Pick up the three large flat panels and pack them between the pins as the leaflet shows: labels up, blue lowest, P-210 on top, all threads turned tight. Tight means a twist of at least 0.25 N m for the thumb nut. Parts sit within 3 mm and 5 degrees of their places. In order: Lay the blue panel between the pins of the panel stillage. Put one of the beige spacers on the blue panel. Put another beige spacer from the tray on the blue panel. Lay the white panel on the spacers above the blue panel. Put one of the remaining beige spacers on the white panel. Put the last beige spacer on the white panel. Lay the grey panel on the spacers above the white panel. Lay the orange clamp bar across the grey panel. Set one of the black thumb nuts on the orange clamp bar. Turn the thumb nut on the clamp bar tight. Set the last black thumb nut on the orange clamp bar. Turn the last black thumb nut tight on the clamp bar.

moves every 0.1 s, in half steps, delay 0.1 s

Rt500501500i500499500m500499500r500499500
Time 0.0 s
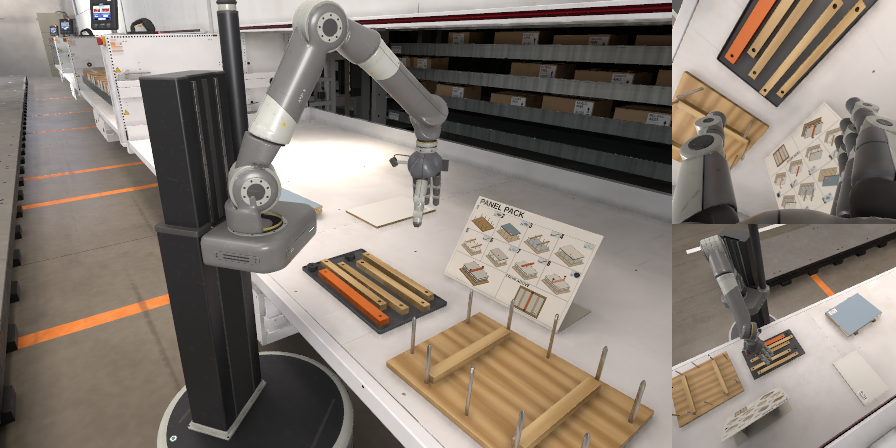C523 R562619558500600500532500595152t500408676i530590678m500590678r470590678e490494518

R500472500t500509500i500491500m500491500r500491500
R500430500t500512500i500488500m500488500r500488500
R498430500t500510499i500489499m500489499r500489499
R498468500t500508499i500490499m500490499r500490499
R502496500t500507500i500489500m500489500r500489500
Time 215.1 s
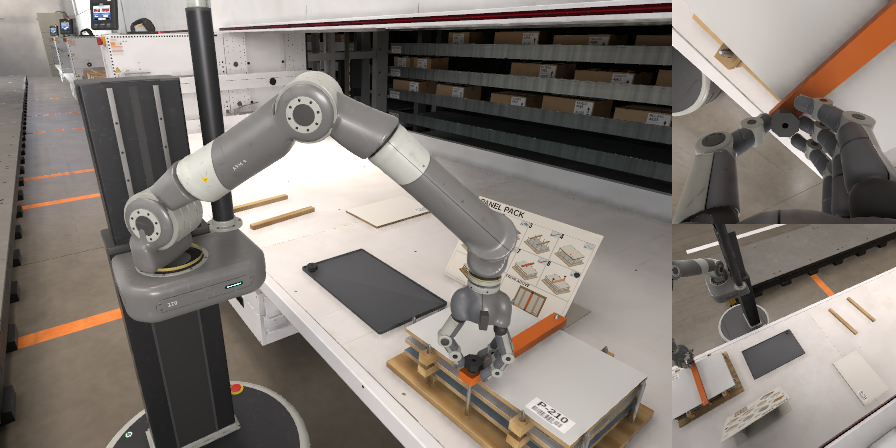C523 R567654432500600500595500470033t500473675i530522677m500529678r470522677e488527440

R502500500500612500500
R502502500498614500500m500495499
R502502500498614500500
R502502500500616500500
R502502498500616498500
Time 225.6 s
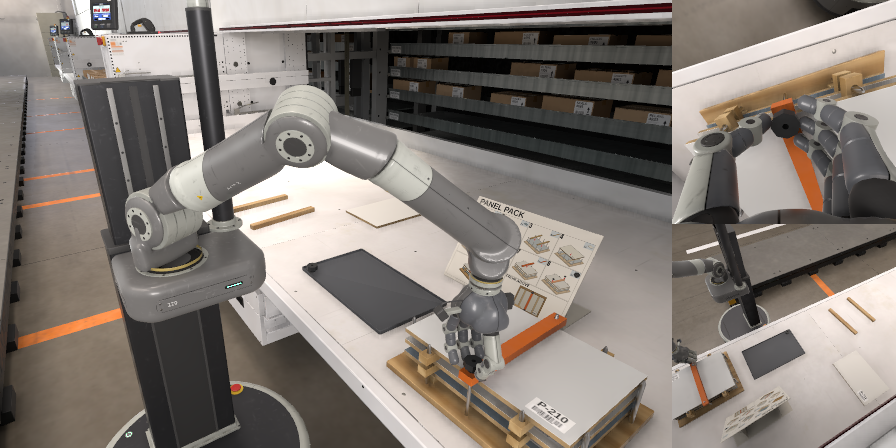C523 R568654432500600500485500599036t500471676i530526678m500530678r470527678e485532423

R500498500500604500500t500511497i500496499m500491498r500496499
R500498502500606500500t500511497i500496499m500490498r500496499
R500498502498604500500t500509497
R500498502498606500500t500508498i500499500r500499500
R502498502500608498500t500507498m500490498
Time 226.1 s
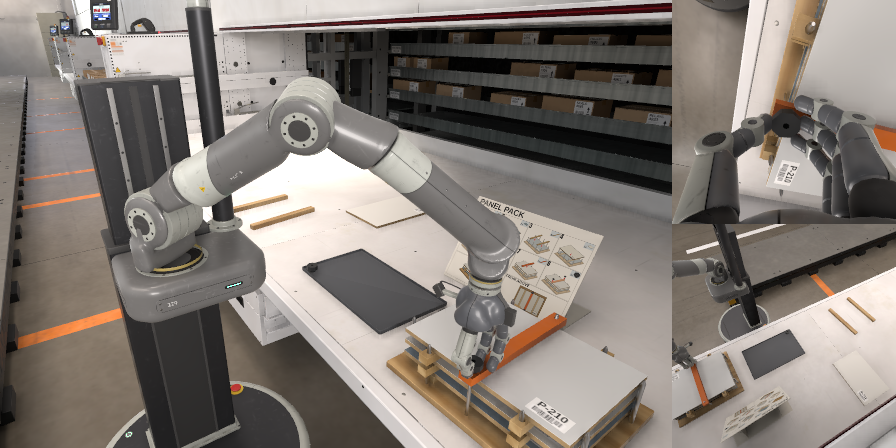C523 R567654432499600500575501566032t500474675i530521676m500529678r470521676e487529431

R502498502500608498500t500506499i500501501m500492499r500501501
R502500502498608500500r500502501
R502500502500610500500t500505499i500502501m500494499
R502500500500610500500t500504499r500502501
R502500500500610500500t500503499i500502501m500496499
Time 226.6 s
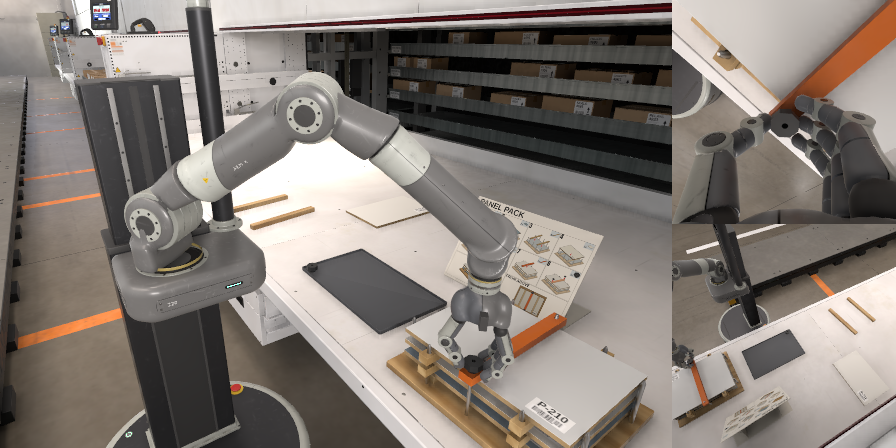C523 R567654432500600500595500468033t500472676i530523677m500528679r470523677e488527440

R502500500498612500500t500502499i500502500r500502500
R502500500498614500500i500502500m500497499r500502500
R502502500498614498500
R502500500500614498500t500505499m500496499r500500499
R502500500500614500500t500508498i500498500m500495499r500498500
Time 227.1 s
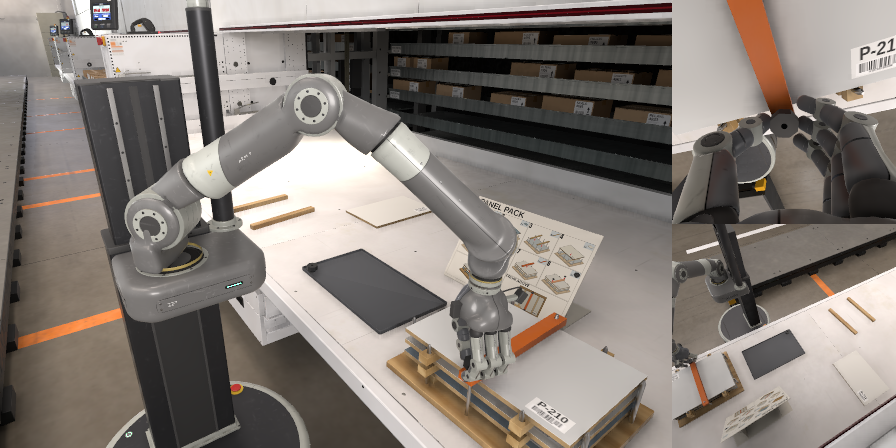C523 R568654432500600500516500401033t500471676i530525678m500528679r470525678e490527451

R502500498500614500500t500509498r500498500
R502500498498616500500
R500500498498616500500t500506498
R500502498498614500500t500504499i500501500r500501500
R499502496500614500500t500502499m500496499r500501500
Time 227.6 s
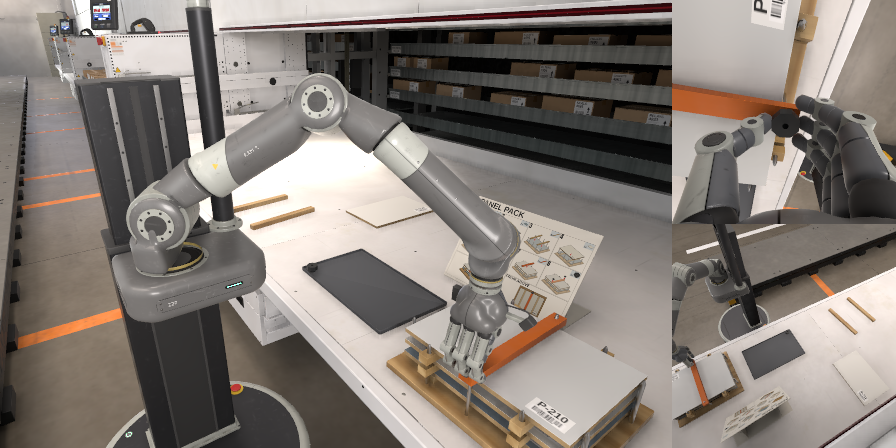C523 R568654432500600500419500441033t500473676i530523678m500529679r470523677e492529462

R499500496500614500500t500501500i500501500m500499500r500501500
R498500498498596500500t500499500m500501500r500501500
R500500500498552500500t500498500i500502500m500503500r500502500
Rt500496500i500504500m500504500r500504500
Rt500494500i500507500m500506500r500507500
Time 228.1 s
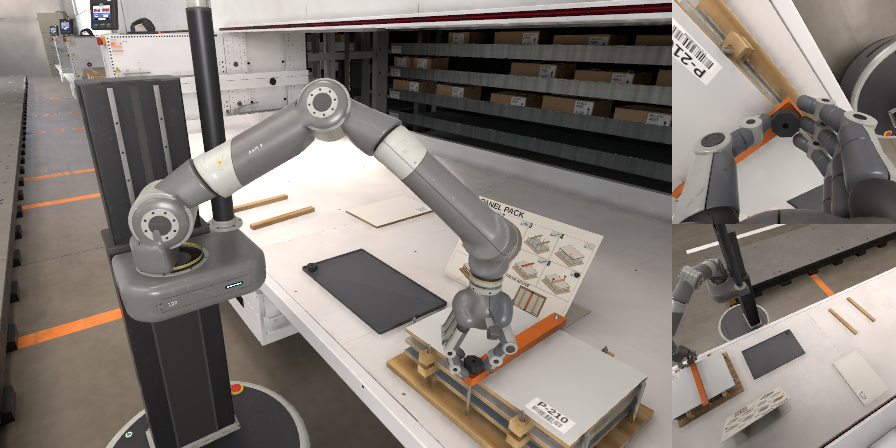C523 R568654432500600500401500515037t500471676i530525678m500531679r470525677e494533471

Rt500493500i500508500m500504499r500508500
R498500500m500502499
Ri500504500m500500499
R500500500500490500500
R500500500500446500500
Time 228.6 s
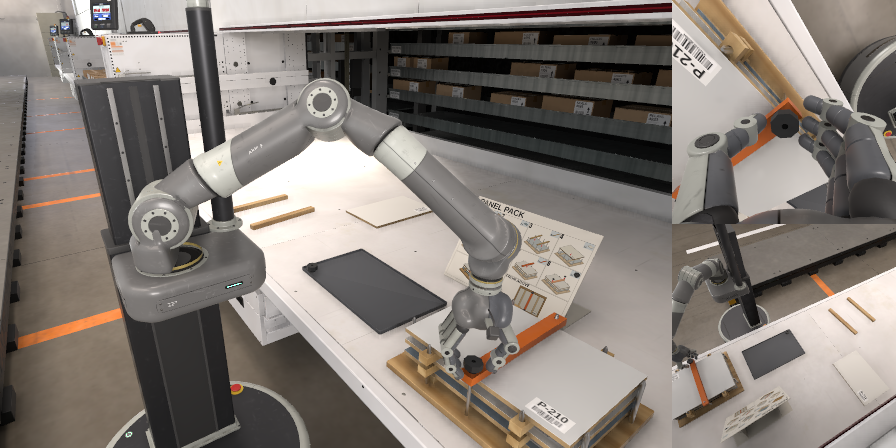C523 R568654432500600500401500513048t500464676i530534678m500535678r470534678e494533471

R500500500500404500500
R498500500500388500500
R500498500502386500500
R500498500502384500500
R500498500500386500500
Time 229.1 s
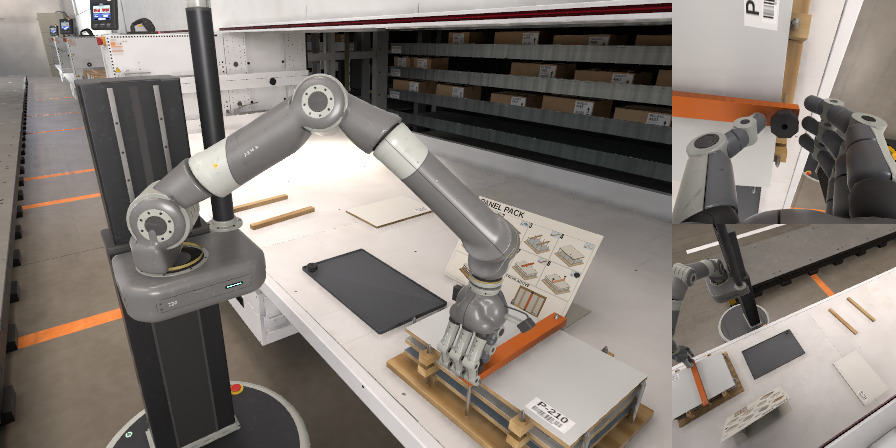C523 R568655432500600500430500429048t500463676i530535678m500535678r470534678e492530463

R498500500500386500500
R498500500500386500500
R500498498502386500500
R500498500502386502500
R500500498500386502500
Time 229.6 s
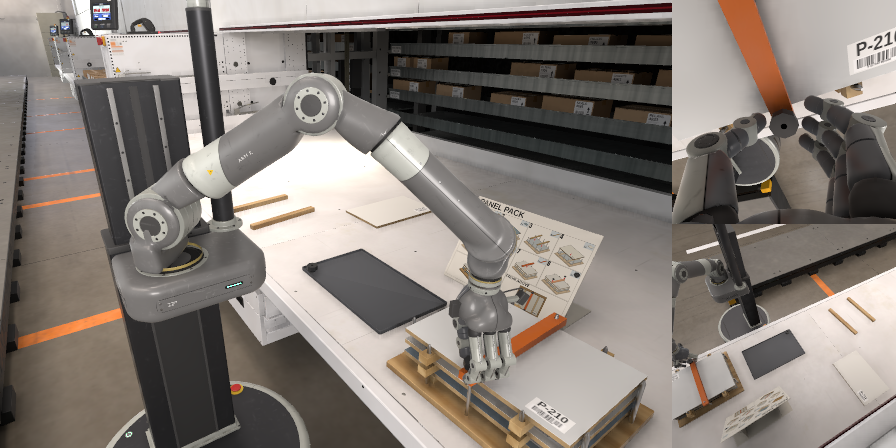C523 R568654432500600500532500405048t500463676i530535678m500535678r470534678e490527451

R498500498500388500500
R498500498500390500500
R500500500502390500500
R500500500502390502500
R500500498500392500500
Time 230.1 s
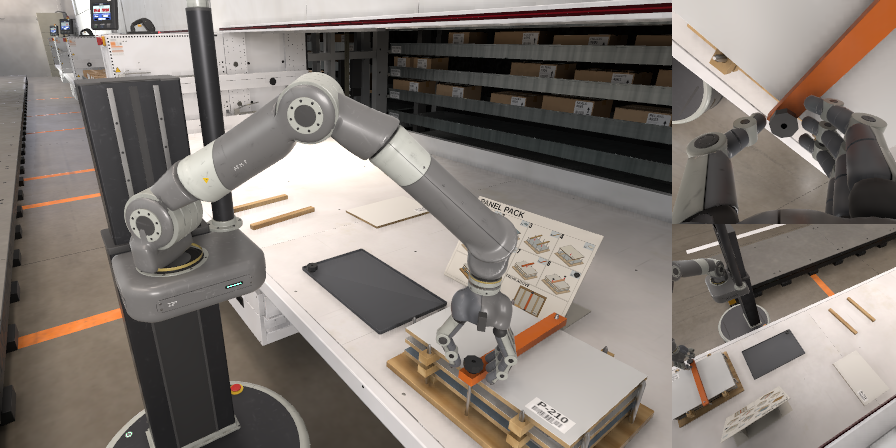C523 R568654432500600500599500484048t500463676i530535678m500535678r470534678e488527441

R500500498500392500500
R500500500500392500500
R500500498500394500500
R500500500500396500500
R500500500500396502500
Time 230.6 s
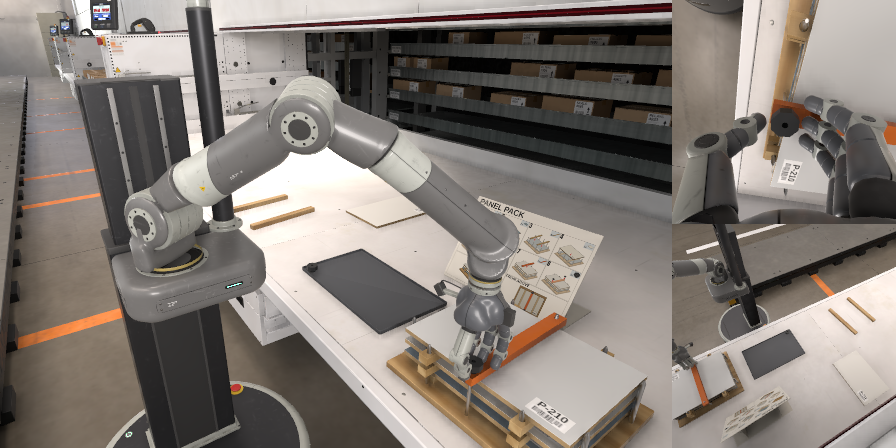C523 R568654432500600500564500576048t500463676i530535678m500535678r470534678e487529431

R500500500500396502500
R502500500500396500500t500505500i500493500m500493500r500493500
R502500500500396500500i500490500m500490500r500491500
R500500500500410500500t500505500i500496500m500495500r500496500
R500498498500450500500t500505500i500496500m500500499r500496500
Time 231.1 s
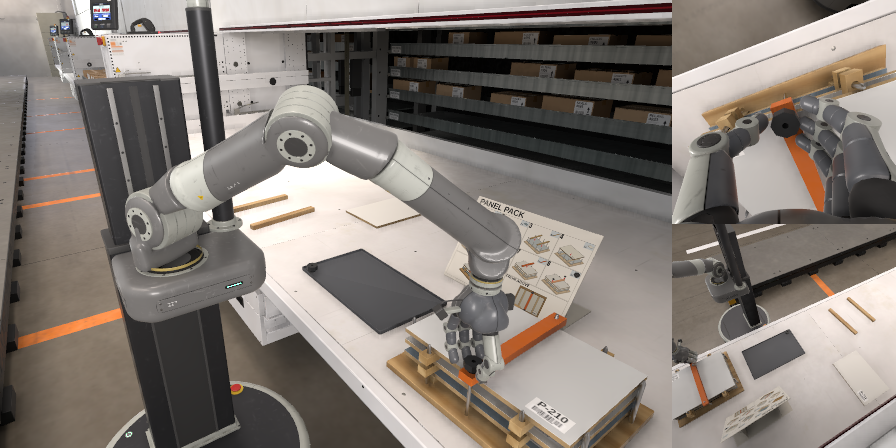C523 R568654432500600500471500596039t500467676i530528678m500530678r470528678e485532424

R498500498500498500500t500501499i500501500m500499499r500501500
R498500498500552500500t500505499i500497500m500495499r500498500
R500500500500590500500t500511497i500494499m500491499r500495499
R500498500500604500500t500517494i500491497m500488497r500491497
R500500500500606500500t500513495i500494498m500490497r500494498
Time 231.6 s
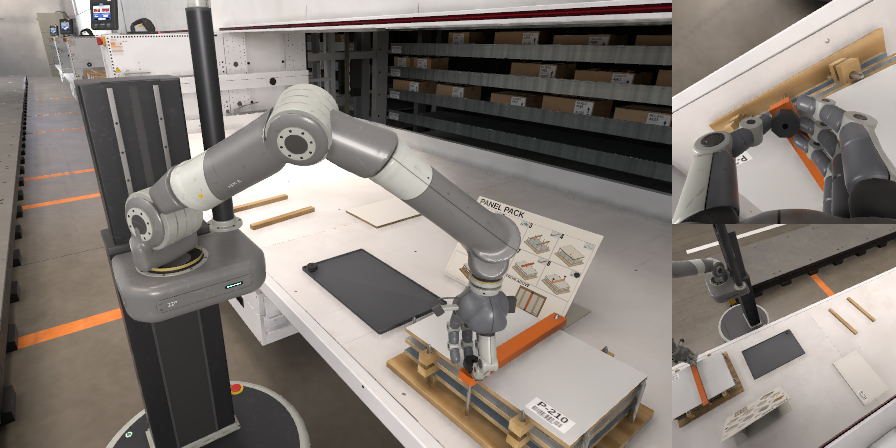C523 R568655432500600500504500600033t500473675i530523677m500529678r470524677e486531425

R500500502500604500500t500512496i500496499m500488497r500496499
R500498502500604498500t500509498m500489498r500499501
R502498502498606498500t500507498i500500501r500500501
R502498502498606500500t500507498i500501501m500491498r500501501
R502500502500608500500t500505499i500503501m500492499r500502501
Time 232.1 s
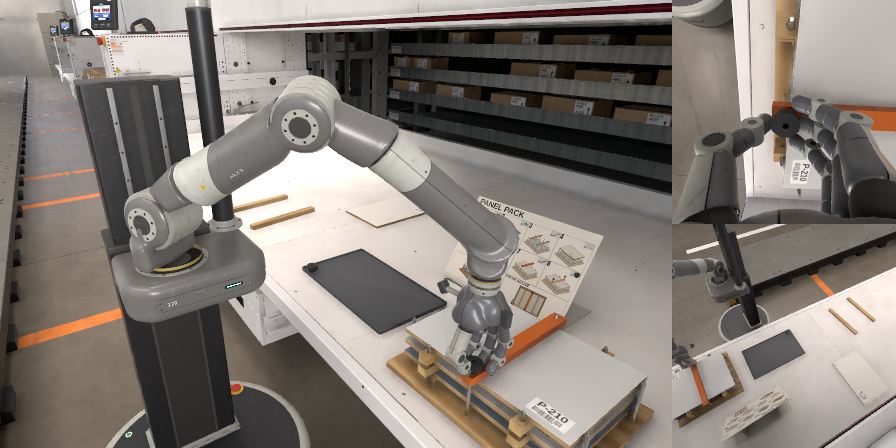C523 R567655432500600500587500549032t500473675i530519676m500529678r470519676e487528433

R502500500500610500500t500504499m500494499r500503501
R502500500500610500500t500503499i500503501
R502500500500610500500t500503499m500495499r500503500
R502500500498610500500t500503499
R502500500498612500500t500504499r500501500
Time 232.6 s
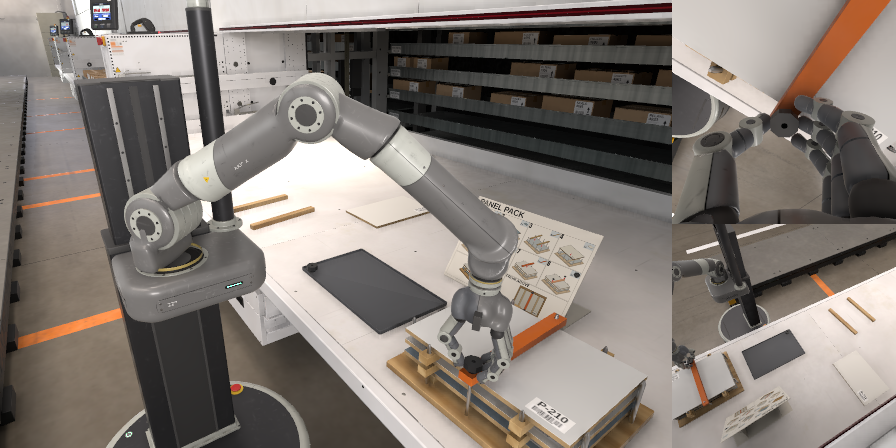C523 R568654432499600500586501449033t500471676i530522677m500528678r470523677e489527442

R500500500498614498500t500506499r500499500
R500500500500614498500t500507498i500499500m500495499
R502500500500614500500
R502502500500614500500
R502500498498614500500t500505499
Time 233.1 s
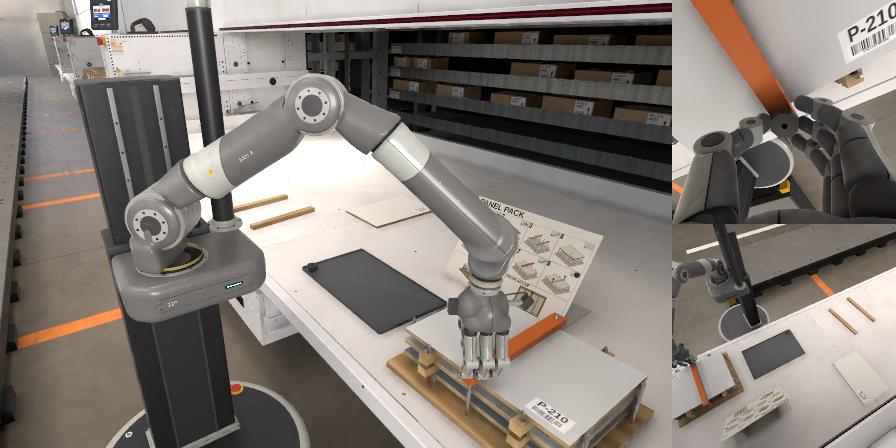C523 R568655432500600500494500400033t500472675i530521677m500528679r470522677e491527452

R502500498498614500500
R502502498498614500500i500501500
R500502498500614500500t500504499
R500502498500614500500t500502499m500497499
R500502498498616500500t500501500i500499500m500499500
